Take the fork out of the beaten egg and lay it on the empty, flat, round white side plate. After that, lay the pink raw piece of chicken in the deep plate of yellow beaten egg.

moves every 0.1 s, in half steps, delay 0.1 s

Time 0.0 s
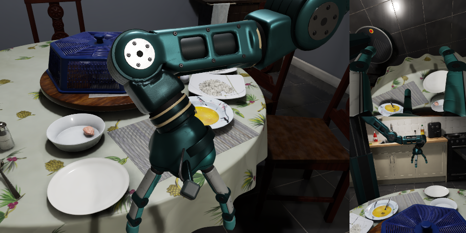C531 R503591332500600500410500543148t500416653i573542653m427542653e548523362

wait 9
R500500502500500502500
R502502509493504513500t500506500i495497500m505497500
R506502520488512524500t500512500i490494500m510494500
R513502542485524527500t500511500i490494500m510494500
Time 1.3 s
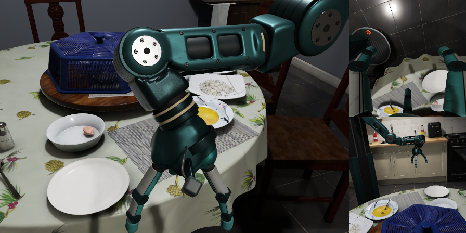C531 R503591333494600497411496545144t500420653i570540653m430540653e551525364

R517500566486536523500t500509500i491495500m509495500
R520500589492548508500t500506500i491495500m509495500
R519502603498558491500t500505500i491495500m509495500
R515504608500564482500t500505500i491495500m509495500
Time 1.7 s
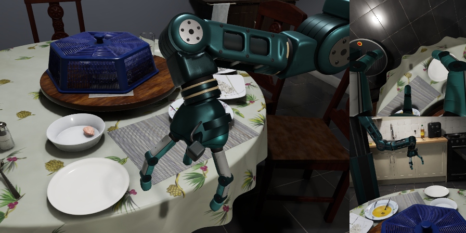C531 R506591348481598493429491569117t500432653i557533653m443533653e568538375

R515506608501564478500t500507500i491495500m509495500
R516504607503562478500t500508500i491495500m509495500
R518502607504562476500t500508500i490494500m510494500
R518502607501562478500t500508500i490494499m510494499
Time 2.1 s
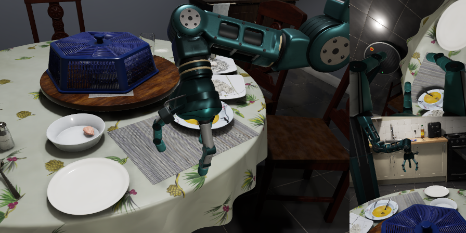C531 R510592371496600500467499594095t500440653i547527653m454527653e572540384

R517502609500562484500t500508500i490494494m510494494
R519502611500564490500t500508500i490494489m511494489
R519502611501564494500t500509499i490494485m510494485
R519504611501564496500t500512493i490494489m510494489
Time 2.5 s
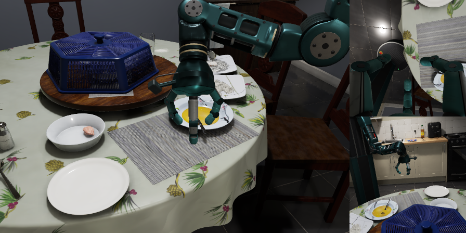C531 R514592394507600498514501599067t500450653i533519645m468519645e575540391

R521504612501564496500t500512489i490494494m509495494
R521502612501564496500t500511487i492495499m508496499
R518502613500564498500t500512490i496498500m504498500
R519502611500564498500t500509494i498499500m503498500
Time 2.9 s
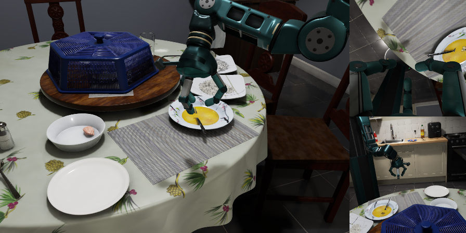C531 R518593418508600494558501582040t500466640i522513637m478513637e578540398

R521504612499564498500t500507498
R521502612499564498500t500505500
R519502609499562498500t500494503i497498499m502499499
R518502599500556498500t500502500i499500500m499500500
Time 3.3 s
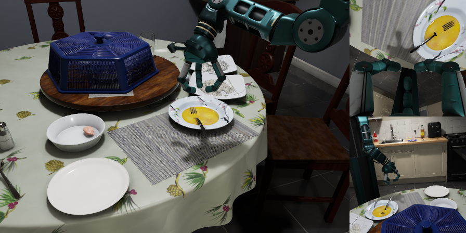C531 R523594442505599488589501546032t500475637i521512637m480512637e580539407

R515502586500548498500t500503499
R510500562500536500500m499500500
R507500541500524500500
R504500519
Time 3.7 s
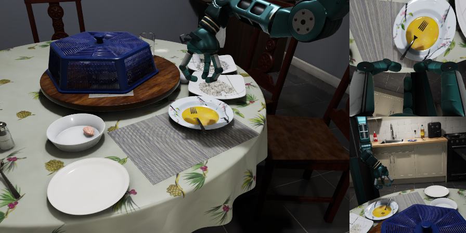C531 R525594458502599485599500515030t500476637i520511637m480512636e580536415

hold
R500500500502500500500
hold
hold
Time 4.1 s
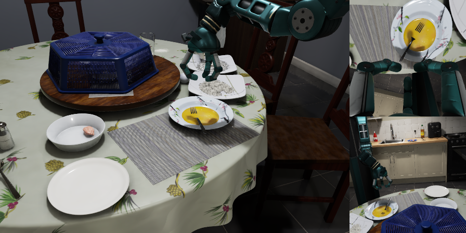C531 R526594460501599486599500512030t500476637i520512637m480512636e580536416

R500508500e500508500
R500524500e500524500
R500538500e500538500
R500550500e500544500
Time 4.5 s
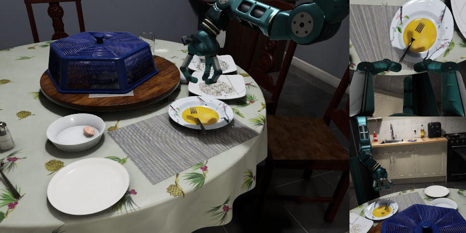C531 R526597460501599486599500513030t500476637i520512637m480512636e580538416

R500556500e500544500
R500548500e500542500
R500540500e500542500
R500540500e500542500
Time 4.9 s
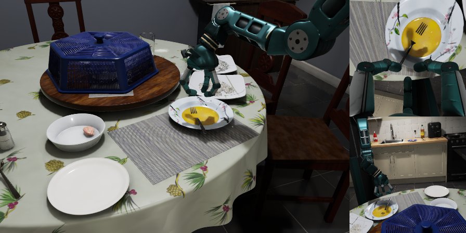C531 R526608460501599486599500512030t500476637i520512637m480512636e580547416

R500540500e500542500
R500542500e500542500
R500536500e500542500
R500524500e500538500
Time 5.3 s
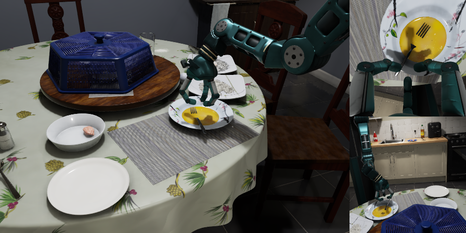C531 R526617460501599486599500513030t500476637i520512637m480512636e580556416

hold
hold
hold
hold
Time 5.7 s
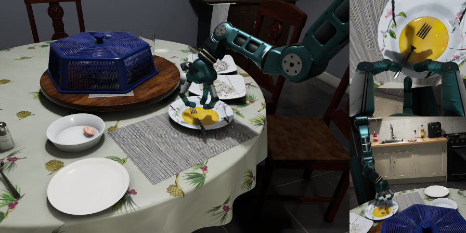C531 R526619460501599486599500513030t500476637i520512637m480512636e580561416

hold
R498520500
R499538498
R499550498
R498552500500498500500
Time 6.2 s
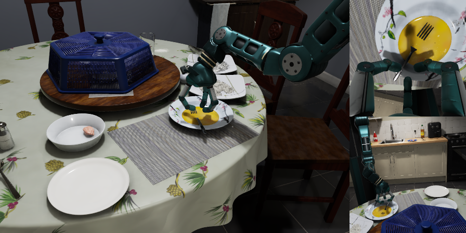C531 R526623459502599486599500513030t500476637i520512637m480512636e580560416

R498544500
R498530500
R500516500
hold
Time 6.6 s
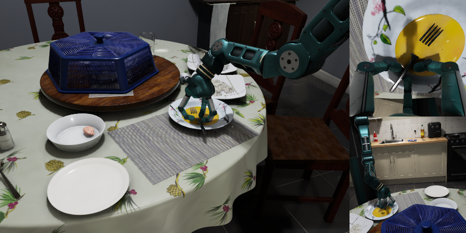C531 R525632459502599486599500513030t500476637i520512637m480512636e579559417

hold
hold
hold
Rt500504500i496498500m503498500
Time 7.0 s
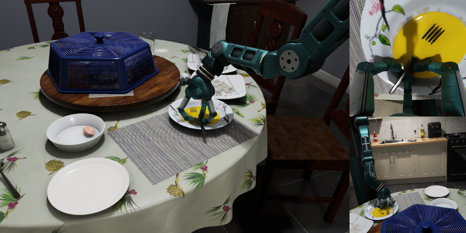C531 R525632459502599486599500513030t500476637i520512637m480512636e579559417

Rt500505500m504498500
Ri495497500m504498500
Rt500504500i495497500m504498500
Rt500504500i495497500m504498500
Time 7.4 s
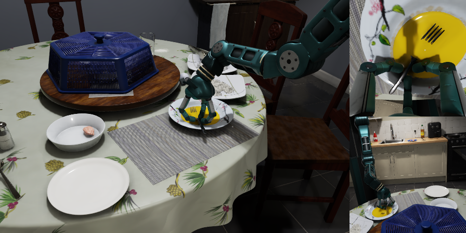C531 R525632459502599486599500513022t500481637i516509637m483510636e579559417

Rt500504500i495497500m504498500
Rt500504500i495497500m504498500
Rt500505500i495497500m504498500
Rt500500499i500500499m504498500
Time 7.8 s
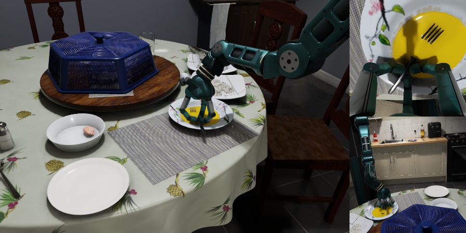C531 R525632459502599486599500513012t500485637i511507637m487508636e579559417

Rt500499499m504497500
Rm505497500
Rm505497500
Rm505497500
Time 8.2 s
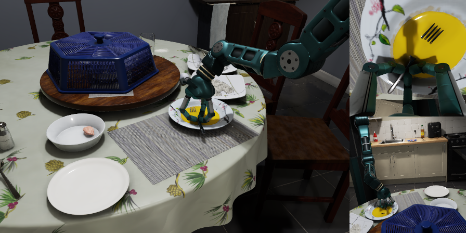C531 R525632459502599486599500513008t500485637i511506636m491505637e579559417

Rt500502499i499499499m502499498
Rt500504498i496498498m503498496
Rm503498496
R500496500t500504498i497498498
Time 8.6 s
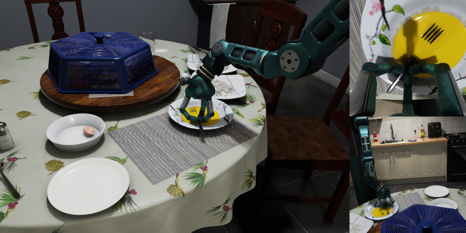C531 R525632459502599486599500513006t500484636i510506635m493504636e579559417

R500476500496500499500
R500460500490500498500
R499456504478500497500
R499460504468502495500
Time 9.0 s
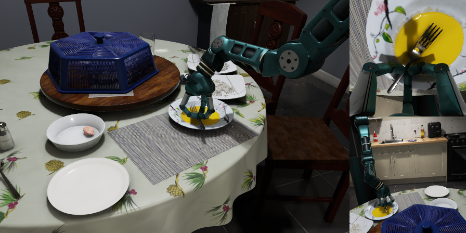C531 R525628459502598483599500514005t500485636i509505635m493504636e578559418

R499466506466502496500
R499472504472500497500
R500480502480500497500
R500486500488500497500
